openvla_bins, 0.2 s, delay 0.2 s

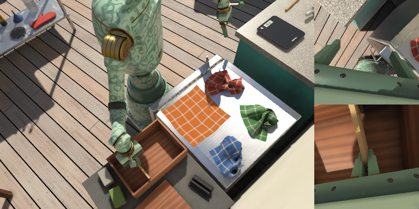R -92 274 1131, 28 63 72, -76 60 -23, 7. L 402 -435 1376, 38 53 75, -33 84 -43, 110. Base. Camera 1177, -10 -48 -87

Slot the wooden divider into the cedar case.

129 129 132 128 128 128 0 128 128 128 128 128 128 255 128 128 128
